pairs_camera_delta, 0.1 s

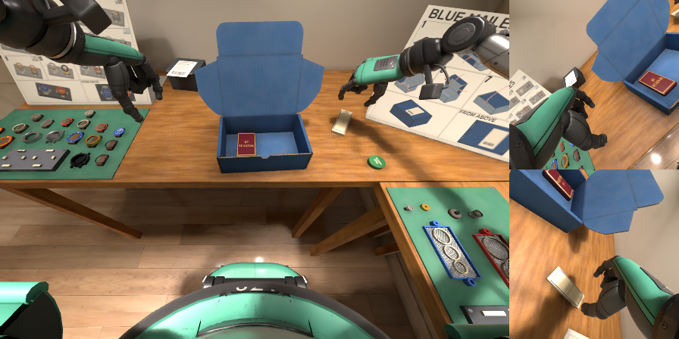R 297 -207 504, 13 24 96, -91 -35 21, 38, tips 15 10 125, 15 84 125, 6 43 75, -10 40 66, -21 39 60. L -220 -135 352, 0 57 82, -21 80 -56, 39, tips 15 -9 124, 15 -84 125, 6 -43 74, -10 -40 66, -22 -39 60. Base. Head 0 48. Camera 1272, 0 -56 -83

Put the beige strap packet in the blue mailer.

R: position x=+0 y=+9 z=+11 rotation rx=-2.0 ry=+0.4 rz=+2.7 grip=+1 thumb thumb_x=+0 thumb_y=-1 thumb_z=+0 index index_x=+0 index_y=+0 index_z=+0 middle middle_x=+0 middle_y=+0 middle_z=+0 ring ring_x=+0 ring_y=+0 ring_z=+0 little little_x=+0 little_y=+0 little_z=+0 | L: position x=+0 y=+0 z=+0 grip=+1 thumb thumb_x=+0 thumb_y=+0 thumb_z=+0 index index_x=+0 index_y=+0 index_z=+0 ring ring_x=+0 ring_y=+0 ring_z=+0 little little_x=+0 little_y=+1 little_z=-1 | base forward=+0 left=+0 turn_left=+0.0
